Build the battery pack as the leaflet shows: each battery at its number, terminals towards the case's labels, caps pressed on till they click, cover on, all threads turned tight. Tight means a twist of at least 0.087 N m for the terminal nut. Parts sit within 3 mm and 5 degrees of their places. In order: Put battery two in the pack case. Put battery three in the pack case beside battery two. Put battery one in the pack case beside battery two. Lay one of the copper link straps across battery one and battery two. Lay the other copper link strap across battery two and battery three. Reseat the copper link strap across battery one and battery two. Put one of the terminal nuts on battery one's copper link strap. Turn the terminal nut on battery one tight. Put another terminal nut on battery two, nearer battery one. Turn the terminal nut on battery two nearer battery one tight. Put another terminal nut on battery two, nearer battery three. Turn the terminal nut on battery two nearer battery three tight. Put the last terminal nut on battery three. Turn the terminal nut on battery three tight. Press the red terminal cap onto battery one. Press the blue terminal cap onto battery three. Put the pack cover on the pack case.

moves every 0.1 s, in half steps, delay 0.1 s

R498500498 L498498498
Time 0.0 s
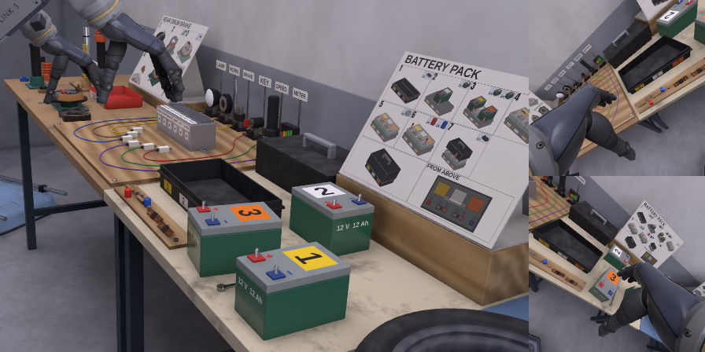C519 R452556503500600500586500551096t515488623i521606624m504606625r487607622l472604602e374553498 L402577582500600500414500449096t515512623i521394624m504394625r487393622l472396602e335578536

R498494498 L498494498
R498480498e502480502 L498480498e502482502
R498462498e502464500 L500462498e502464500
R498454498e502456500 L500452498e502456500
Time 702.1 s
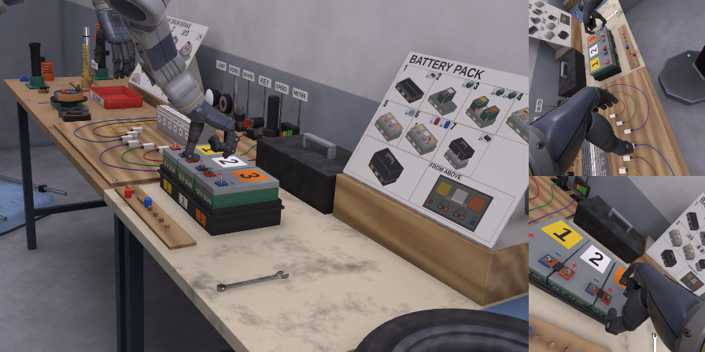C519 R479601558500600500586500551033t515514609i516580610m507544574r490540565l479539559e459510476 L401571656481597518430474566085t515503624i521403625m504403625r488402622l473406607e320532666

hold
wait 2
Rt501498503i499503505
Rt503491510i499511512
Rt500483514i499519514
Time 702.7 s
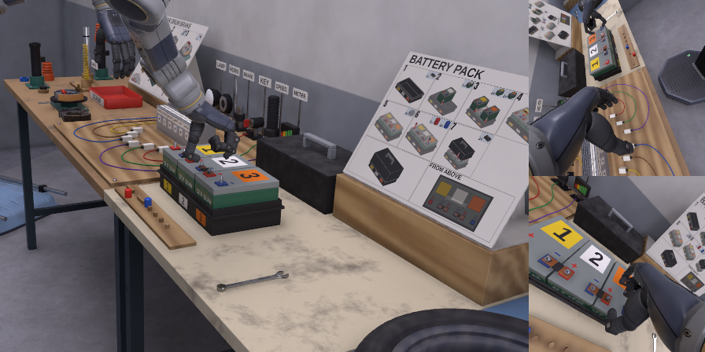C519 R479601558500600500586500551036t516512611i515583613m507544574r490540566l479539559e459510476 L401571656481597518430474566085t515503624i521403625m504403625r488402622l473406607e320532666

Rt500479510i501518508
Rt498483504i501513501
Rt500492500
Rt499496499
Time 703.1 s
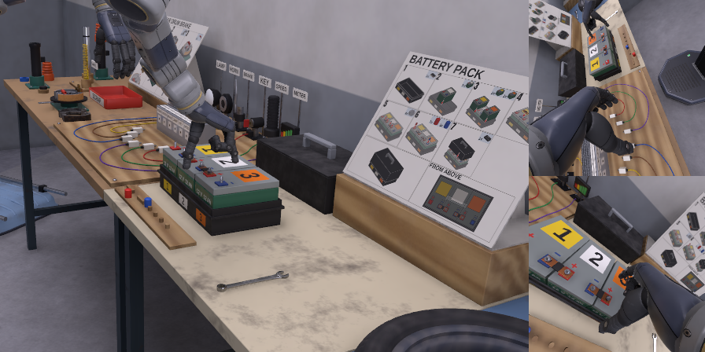C519 R479601558500600500586500551069t516490623i515604624m507544574r490540566l479539559e459510476 L401571656481597518430474566085t515503624i521403625m504403625r488402622l473406607e320532666

hold
hold
Rt500509502i500490502
Rt500518502i500482502
Ri500483501
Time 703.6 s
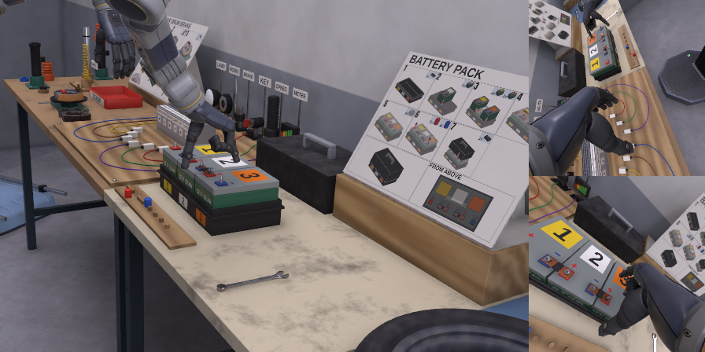C519 R479601558500600500586500551070t515489623i515604624m507544574r490540566l479539559e459510476 L401571657481597518430474566085t515503624i521403625m504403625r488402622l473406607e320532666

R500500500t500512500i500488500
Rt500510500i500488500
R502500500t500512499i500488500e503496505
R502500500t500505500i500495500e503496505
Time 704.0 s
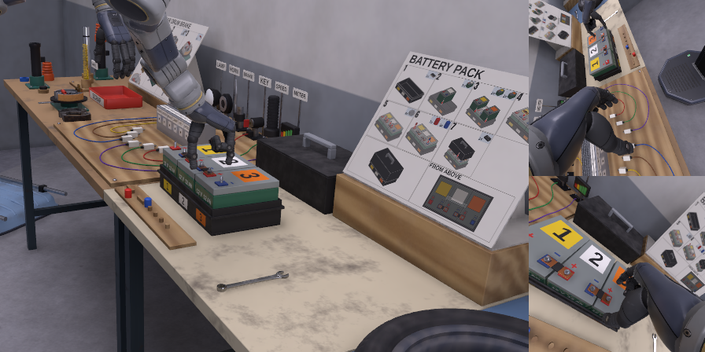C519 R479601559500600500586500551041t515508625i515584625m507544574r490540566l479539559e459510476 L401571656481597518430474566085t515503624i521403625m504403625r488402622l473406607e320532666

R502500500t501518498i502484498m500500498r500501498l500501499e503496505
R502500500t500502500i500498500m500500501r499500500l500500501
R502500500t500502500l500500501
R502500500
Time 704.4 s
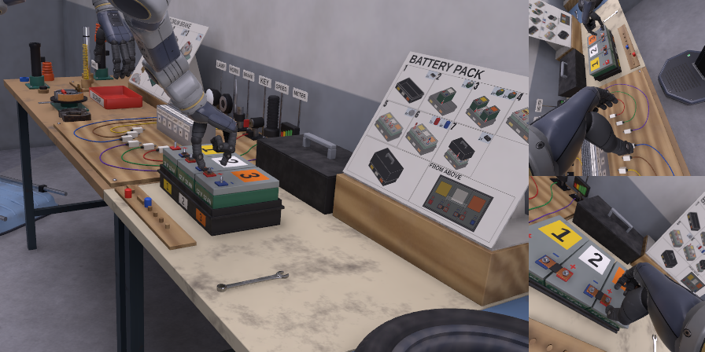C519 R480601559500600500586500551019t516522624i516569625m507544573r490541565l479539559e459510477 L401571657481597518430474566085t515503624i521403625m504403625r488402622l473406607e320532666

R502502500r500500501
R502502500
R502500500
R502500500
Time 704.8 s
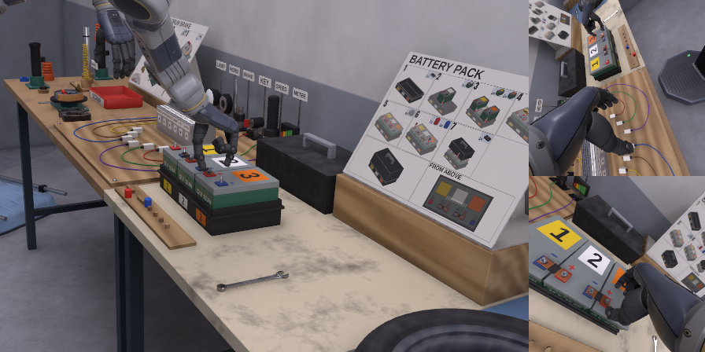C519 R481602559500600500586500551026t515518624i515575625m507544575r490540566l479539560e459510477 L401571656481597518430474566085t515503624i521403625m504403625r488402622l473406607e320532666

R502500500
R502500500
hold
R500500500
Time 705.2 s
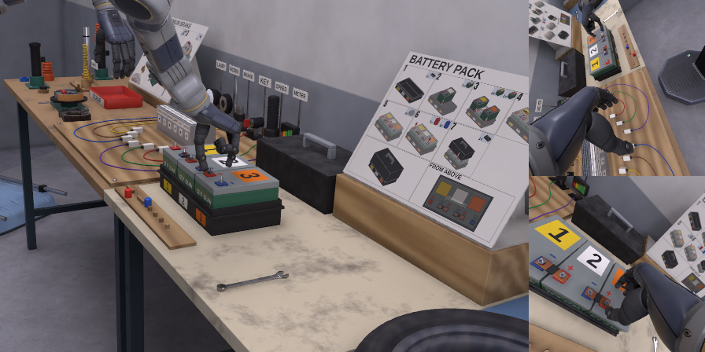C519 R482602560500600500586500551026t515518624i515575625m507544575r490540566l479539560e460510478 L401571656481597518430474566085t515503624i521403625m504403625r488402622l473406607e320532666

R500500500
hold
hold
hold
R502506498
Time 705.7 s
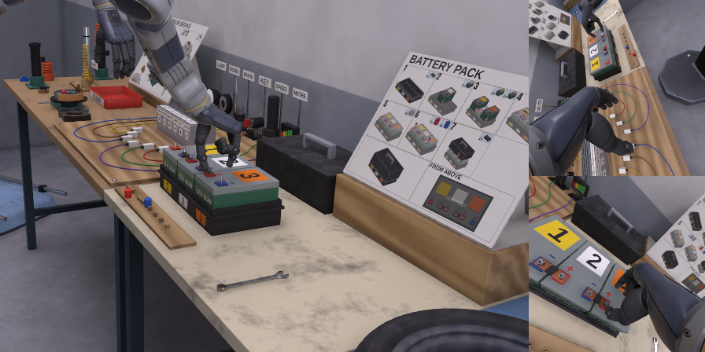C519 R482602560500600500586500551026t515518624i515575625m507544575r490540566l479539560e460510478 L401571657481597518430474566085t515503624i521403625m504403625r488402622l473406607e320532666

R502514498
R502514498
R500508500
hold
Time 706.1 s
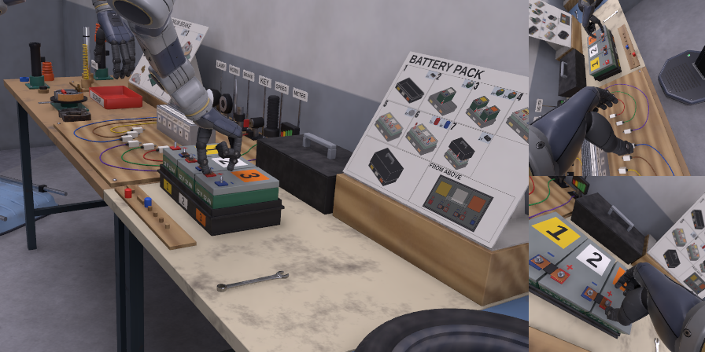C519 R483604560500600500586500551026t515518624i515575625m507544575r490540566l479539560e460512478 L401571657481597518430474566085t515503624i521403625m504403625r488402622l473406607e320532666

R500500500
R500500500
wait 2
R500500502t500501500
hold
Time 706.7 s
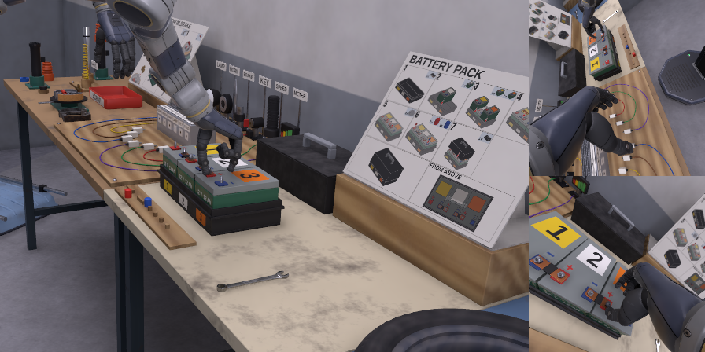C519 R483605560500600500586500551026t515518624i515575625m507544575r490540566l479539560e460512479 L401571656481597518430474566085t515503624i521403625m504403625r488402622l473406607e320532666

R498502502
R500502502502502498500t501502500
R500502502
R500502502500500500500t503503500
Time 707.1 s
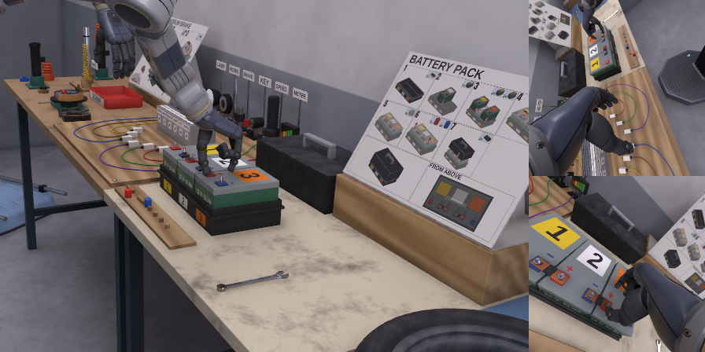C519 R483605561500600500586500551028t513517624i515575625m507544575r490540566l479539560e460513479 L401571656481597518430474566085t515503624i521403625m504403625r488402622l473406607e320532666

hold
Rt503504500
Rt504504500
hold
R498502500500502498500t504505500
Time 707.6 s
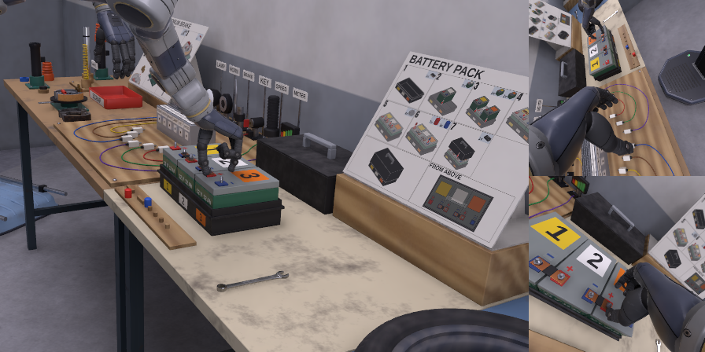C519 R483605561500600500586500551028t513517624i515575625m507544575r490540566l479539560e460513479 L401571656481597518430474566085t515503624i521403625m504403625r488402622l473406607e320532666

R499500496502510498500t504505500
R500500490502520500500t504506500e498512500
R502500488500528500500t504505500e499516504
R502500490500534500500e499526508
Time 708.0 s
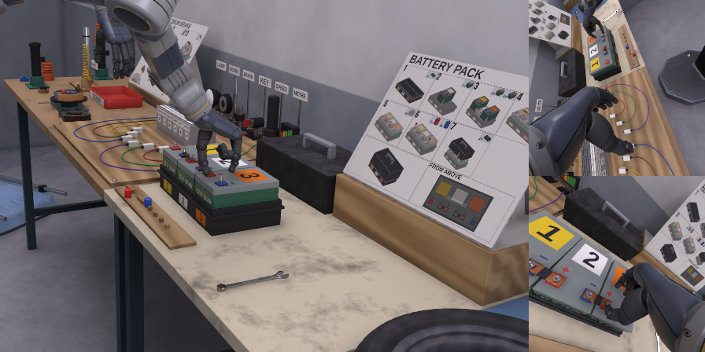C519 R483605559500600500591500542026t516519625i515575625m507544575r490540566l479539560e460514479 L401571656481597518430474566085t515503624i521403625m504403625r488402622l473406607e320532666

R501500492500536500500t502504500e500528512
R502500490500536498500e500526512
R501500492500534498500e500526514
R501500492500530500500t501503499e501520516
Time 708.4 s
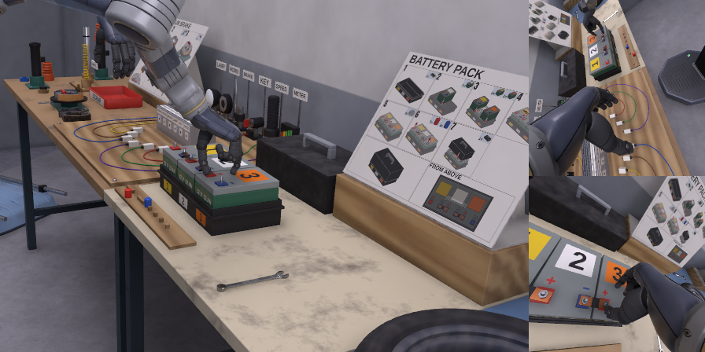C519 R484605557500600500599500517025t517519625i515575625m507544575r490540566l479539560e459519481 L401571657481597518430474566085t515503624i521403625m504403625r488402622l473406607e320532666

R501500494500520500500
R500502498
Rt500503500
hold
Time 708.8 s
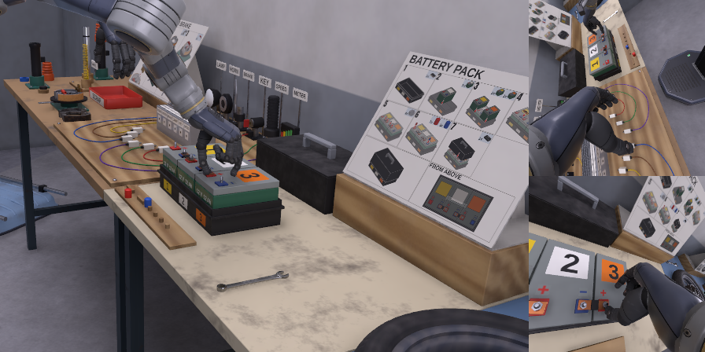C519 R484605557500600500600500505025t516519624i515575625m507544575r490540566l479539560e459522482 L401571657481597518430474566085t515503624i521403625m504403625r488402622l473406607e320532666

R500500500
R500500502
R501502504
hold
R500502502t502503500
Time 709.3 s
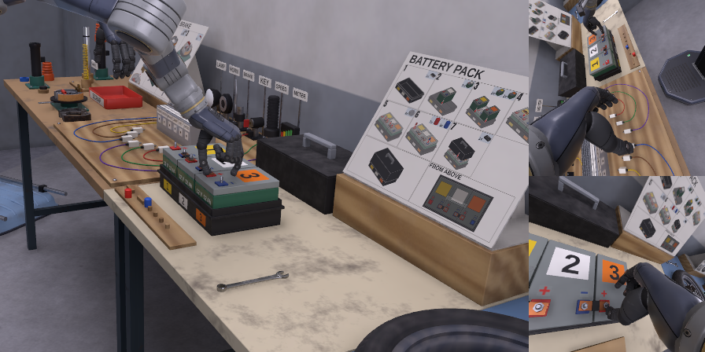C519 R484605557500600500600500505026t514519624i515575625m507544575r490540566l479539560e460522483 L401571656481597518430474566085t515503624i521403625m504403625r488402622l473406607e320532666

R499502504
hold
Rt504503500
hold
Rt505503500
Rt506503500
R500502502
hold
R499502504t507503500
R499502506
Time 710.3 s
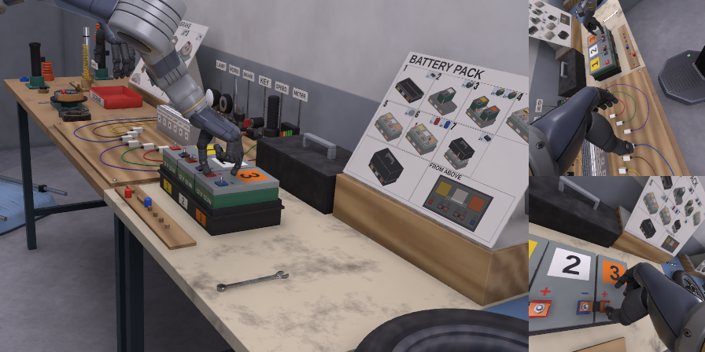C519 R484605558500600500600500505026t513518624i515575625m507544575r490540566l479539560e460522484 L401571656481597518430474566085t515503624i521403625m504403625r488402622l473406607e320532666

R499502506
Rt508504499
Rt509504499
hold
Rt510504500
Rt510505500
R499500506
R499498508t511505500
R498498510
Rt511506500
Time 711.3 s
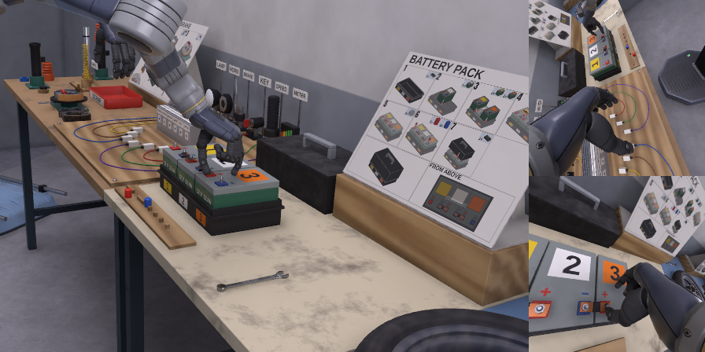C519 R484605558500600500600500505027t513517624i515575625m507544575r490540566l479539560e460523484 L401571656481597518430474566085t515503624i521403625m504403625r488402622l473406607e320532666

Rt511507500
Rt506509500
Rt504510500
Rt503510499
Rt502510499
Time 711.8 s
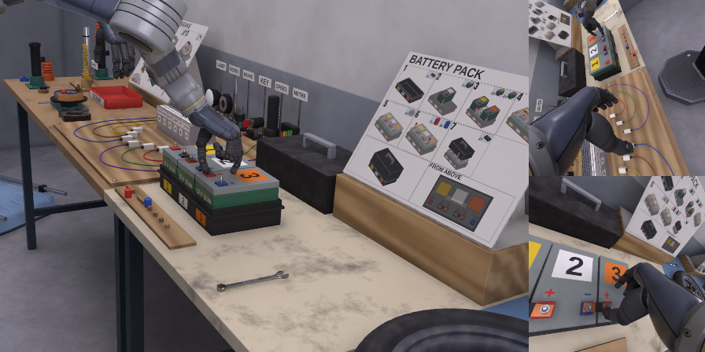C519 R483604559499600500600501505028t520516625i515575625m507544575r490540566l479539560e460523485 L401571656481597518430474566085t515503624i521403625m504403625r488402622l473406607e320532666

R500502500t501510499
R498500500t501510499
R499494496t500510499
R501488492t500510499
R502482488t498508498
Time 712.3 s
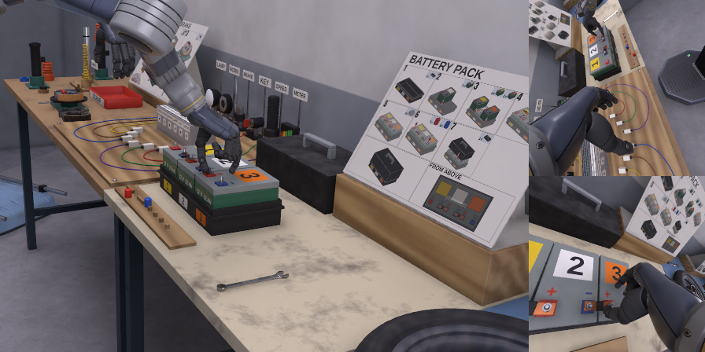C519 R483604559499600500600501505025t519519625i515575625m507544575r490540566l479539560e460523484 L401571657481597518430474566085t515503624i521403625m504403625r488402622l473406607e320532666

R500480486
R500486488t496505498
Rt497498500
Rt498493501
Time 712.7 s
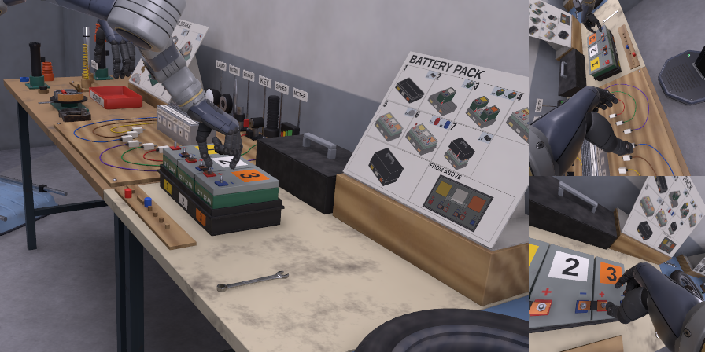C519 R483601557500600500600500505018t518527623i515575625m507544575r490540566l479539560e460521482 L401571657481597518430474566085t515503624i521403625m504403625r488402622l473406607e320532666

hold
R498498500500498500500t499502501i500496500
R498496500500484500500t499509500i500488500e501482492
R496496499500468498500t500505499i500495499m500500499r500500499l500500499
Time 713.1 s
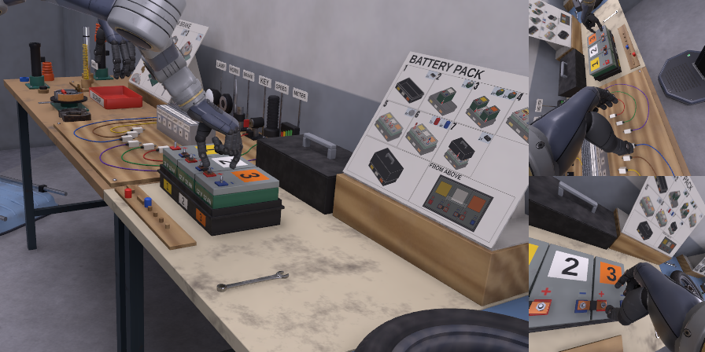C519 R483601557500600500600500506023t515521624i515574625m507544575r490540566l479539560e460521482 L401571657481597518430474566085t515503624i521403625m504403625r488402622l473406607e320532666

R494496499500460498500t501517496i502483496m500500497r500500497l500501498
R494498499500460500500t500502500i500496500m499500500r501500500l500501500
R492500501500460500500i500500501r500500501l500500501e498468486
R489500502500460500500t500498501i500501501m500500501
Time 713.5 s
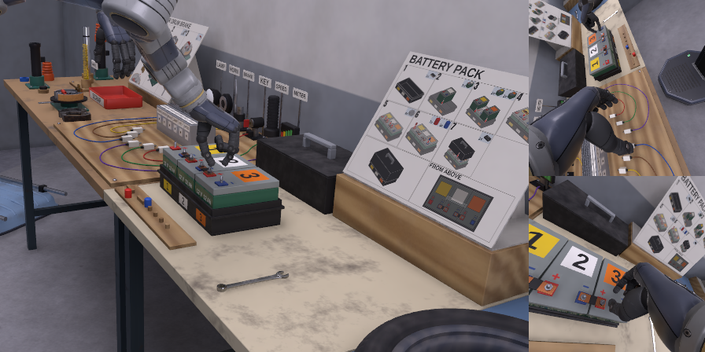C519 R482600557501600500595500532002t516535622i516560623m506543573r490540564l478539558e459515477 L401571656481597518430474566085t515503624i521403625m504403625r488402622l473406607e320532666

R489498502500462500500t502516495i503484494m500500498r500501498l501500498
R489498502500462500500t500502500i500497500m501500500r500501500l501500500
R489498502502460500500t501510497i501491497m500500498r500500498l500500498
R491500503502460500500t499491503i498510503m500500501r500500501l500500501
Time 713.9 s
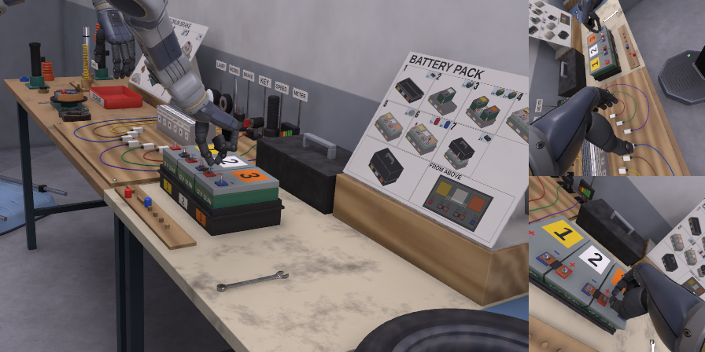C519 R480600558501600500581500559000t516540621i518553622m506543573r490541565l479539559e458508475 L401571657481597518430474566085t515503624i521403625m504403625r488402622l473406607e320532666

R491498503500462500500e511454522
R491498503500462500500i498509503
R494498501500462502500m500500501r500500501
R496500499500464502500t500498500
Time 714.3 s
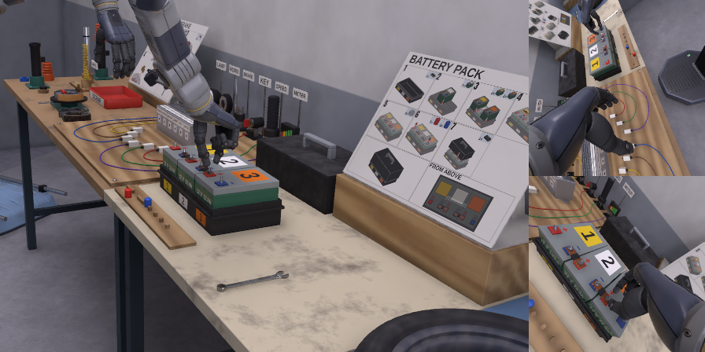C519 R479600559501600500559499581006t515532624i516562625m506543574r490541565l479539559e460499478 L401571656481597518430474566085t515503624i521403625m504403625r488402622l473406607e320532666

R498506500500478500500t500499500
R498512500
R496514499
R498512498
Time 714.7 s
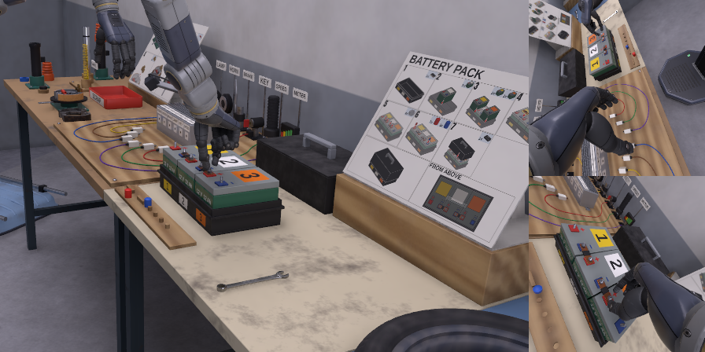C519 R478602559500600500545500590008t515531624i515563626m506543574r490540566l479539560e461494482 L401571657481597518430474566085t515503624i521403625m504403625r488402622l473406607e320532666

hold
hold
hold
R496504499507498497500t500502499i500497499
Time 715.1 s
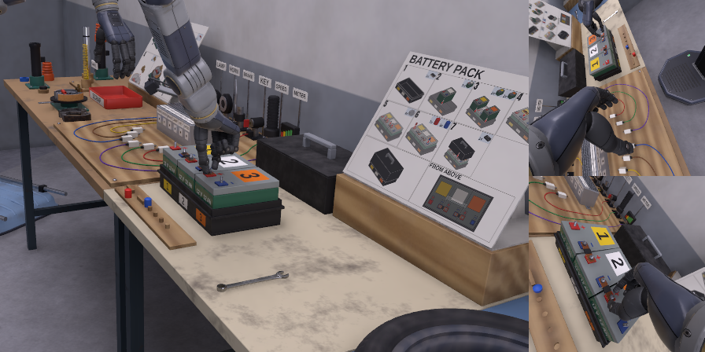C519 R478604559500600500545500589008t515530624i515563626m506543574r490540566l479539560e461496482 L401571656481597518430474566085t515503624i521403625m504403625r488402622l473406607e320532666

R496506497509498495500t500507498i501492498m500500498r500500498l500500499
R499504496507500497500t500502499i500497499m499500500r499500500l500499500
Rt500507499i501493498m500500498r500500499l500500499
R498500500t501511497i502489496m500500497r500500497l501500497
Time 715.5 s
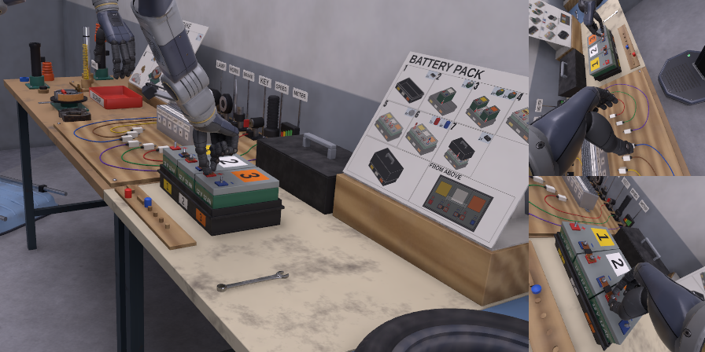C519 R478605559502600504544495590001t515535623i516558624m506543573r490540565l479539559e459501477 L401571656481597518430474566085t515503624i521403625m504403625r488402622l473406607e320532666

Rt501514496i502487495
Rt501506498i501495498m500500497r500500497
Rt501500500i500503501m500500497r500500497l500500498
Rt501503499i500501501m500500497l500500498
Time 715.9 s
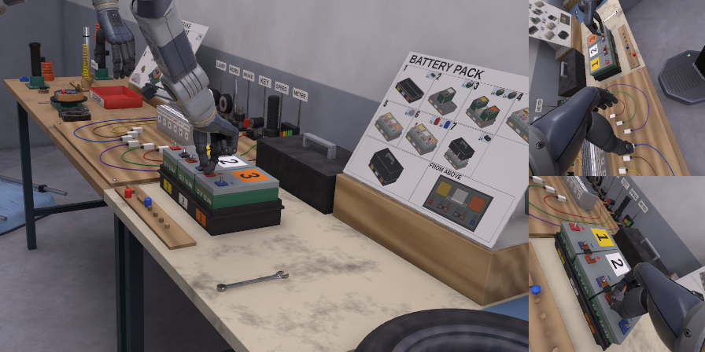C519 R478604559502600504544495590000t515536623i517554623m506544570r490540562l479539556e459501476 L401571656481597518430474566085t515503624i521403625m504403625r488402622l473406607e320532666

Rt502511497i501492498m500500497r500501498l500501498
Rt501506499i500495499m500500499
Rt501504499i500498499m500500501r500501500l500501500
Rt501505499m500500502r500500502l500500501
R498504500i500497499l500500502
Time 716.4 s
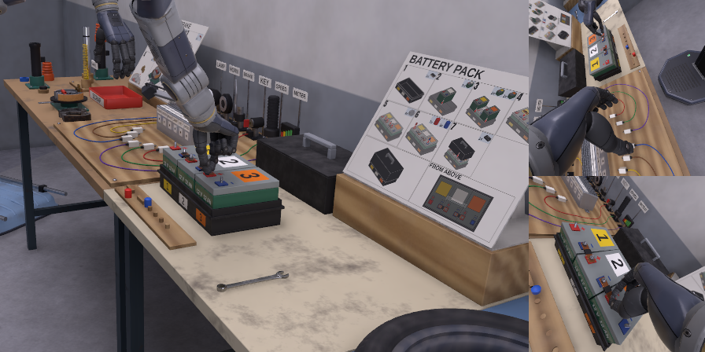C519 R478604559502600504544495590000t515536624i516555624m506544568r490541560l479540554e459501476 L401571656481597518430474566085t515503624i521403625m504403625r488402622l473406607e320532666

Rm500500501
R498504500500502500500
R498506500
R498506500500502500500
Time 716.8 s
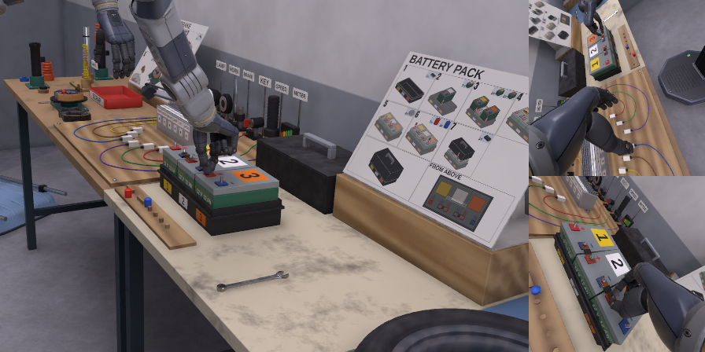C519 R478604559502600504545495589000t514536624i516555624m506544569r490541562l478540556e459502476 L401571656481597518430474566085t515503624i521403625m504403625r488402622l473406607e320532666

hold
hold
R498508500500514500500
R498508500500528500500
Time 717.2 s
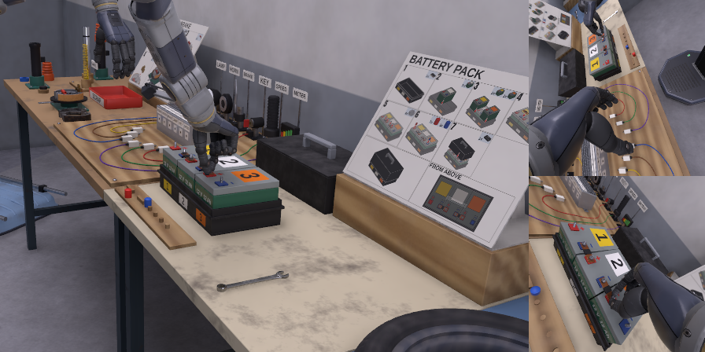C519 R478604559503600504547495588000t514536624i516554624m506544569r490541562l478540556e459502476 L401571656481597518430474566085t515503624i521403625m504403625r488402622l473406607e320532666

R498508498500532500500t503506498i500499500m500500501r500500501
R498508498500532500500
R500508498500532500500
R500508498500534500500e485554493
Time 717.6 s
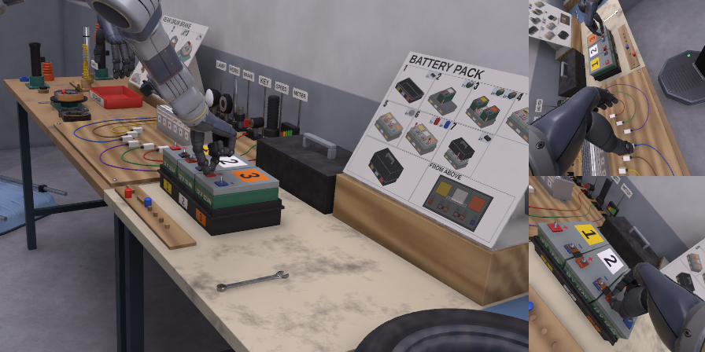C519 R478605559503600504566495575000t513536623i517554624m506544570r490541562l478540556e455513471 L401571656481597518430474566085t515503624i521403625m504403625r488402622l473406607e320532666

R498508498500534500500e488550500
R498506498500532500500
R500506498500534500500t504505499i500497499
R500506498500534500500
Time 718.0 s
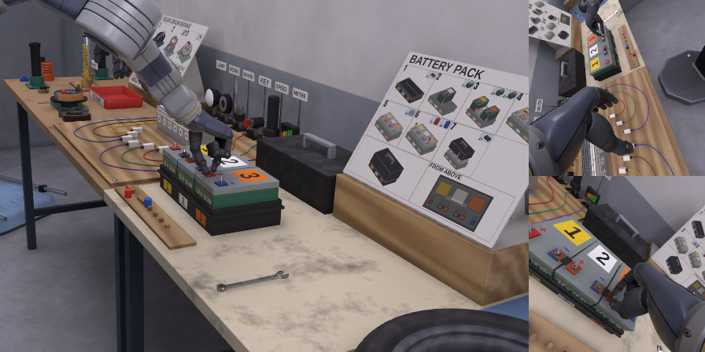C519 R478605559504600503582495557000t514536623i516556624m506544570r490541563l478540556e452522469 L401571657481597518430474566085t515503624i521403625m504403625r488402622l473406607e320532666

R500506498498532500500
R501504496498532500500t502506499i501495499
R501504496500534500500t502507498i501494498r499500499e498532522
R501504496500534500500t502509498i501492498m500500499
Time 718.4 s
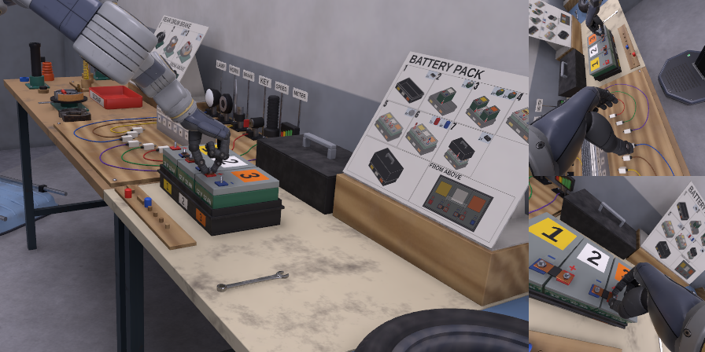C519 R478605559505600502593495535000t515536624i516556625m506544570r490541563l478540556e450532472 L401571657481597518430474566085t515503624i521403625m504403625r488402622l473406607e320532666

R501506496500534500500t502510497i501491497
R499506496498530500500
R499506496498520500500t504512496i502490496m500500499r500501499l501500499
hold
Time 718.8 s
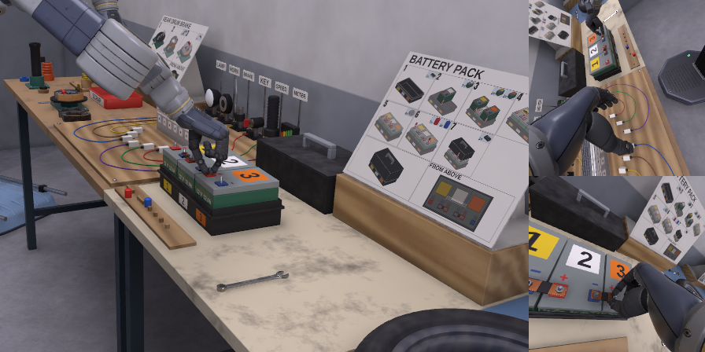C519 R478605559505600501599495514000t514536624i516556625m507544569r490541562l478540556e450538477 L401571657481597518430474566085t515503624i521403625m504403625r488402622l473406607e320532666

Rt505514495i502488495m500500499r500501498
hold
Rt505516494i502486494m500500499l500500499
R498506498500504500500t505517494i503485494
R500506498500510500500t505518493i503484493
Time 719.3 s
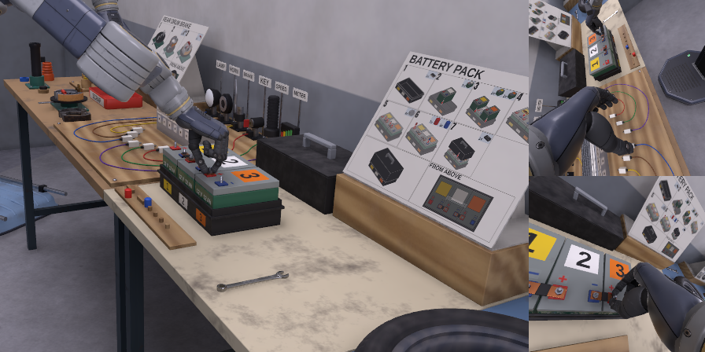C519 R478605559505600501599495512000t514536624i516556624m507544568r490542560l479540555e450539478 L401571657481597518430474566085t515503624i521403625m504403625r488402622l473406607e320532666

R498506498500520500500t505519493i503483493
R498506498500528500500t506521492i502483492m500500499e499522528
R499506496500532502500t507522492i502481492
R499506496500534502500t505522491i503480491r500500499
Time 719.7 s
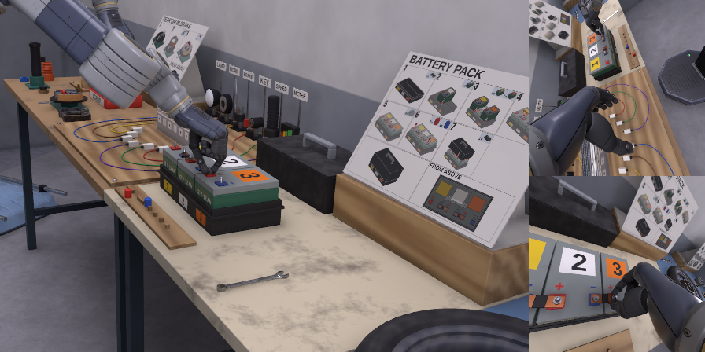C519 R478605560505600501600495496000t511536624i516555624m507544567r490542560l478540554e450542481 L401571657481597518430474566085t515503624i521403625m504403625r488402622l473406607e320532666

R499506496500532500500t506523490i502479490l500500499
R501506496498528498500t506523490m500500499
R501506492498518500500t509524490i499481489
Rt511525490i500480489
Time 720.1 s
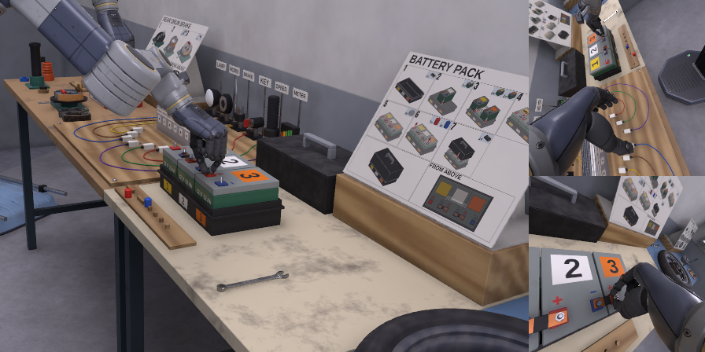C519 R478605560505600500597495476000t506538622i520552624m507544566r490542559l478540553e449547488 L401572657481597518430474566085t515503624i521403625m504403625r488402622l473406607e320532666

Rt512525489i501479488r500501499
Rt512527489i501478488m500501499
R498504488t513526489l500501499
R498500488t512519494i501484492m500500501r500499501l501500501
R498498488498500502500t511504499i499499498m500499505r500500502l500500503e506492499
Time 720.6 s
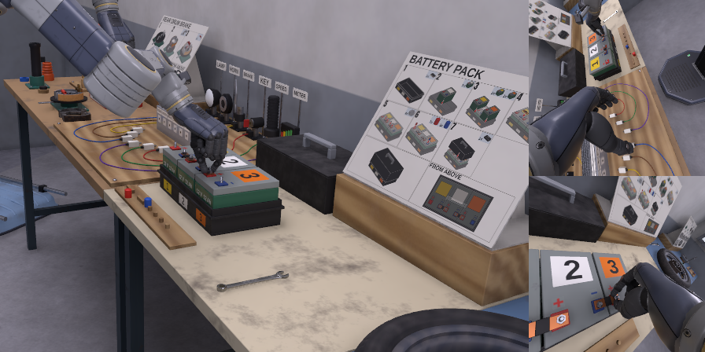C519 R478605561505600500597495475000t505538622i519552624m507545565r490542558l478541553e449548488 L401572657481597518430474566085t515503624i521403625m504403625r488402622l473406607e320532666

R500496488498498500500t510493502i497510502m500499508r500497505l501498506
R500494488498496500500t510491502i496513502m500500507
R499494494500490500500t509492502i497512502r500498504
R500494498500482500500t504495500i498505500l500500502
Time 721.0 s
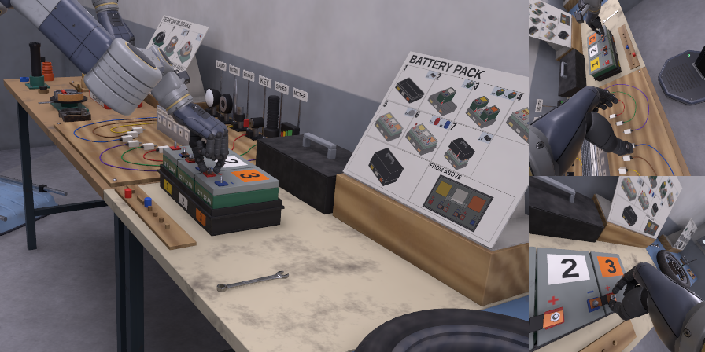C519 R478604559505600500597495478007t515531624i516562626m507544573r490539563l479539558e449546487 L401571656481597518430474566085t515503624i521403625m504403625r488402622l473406607e320532666

R500496500500470500500t500499500i499500500r500500502l500500501
R498496500500464500500
R498496498500476500500t498501500i500499500r500501501
Rr500501501
